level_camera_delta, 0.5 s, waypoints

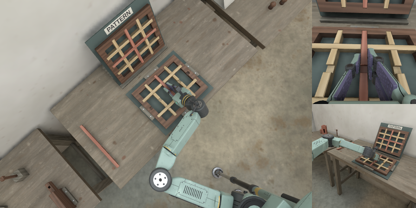R 69 1125 315, -56 60 57, 71 -2 71, 16. Base. Camera 1162, 0 98 20, 100 0 0

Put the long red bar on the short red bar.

R500481500500500500512 B500500500
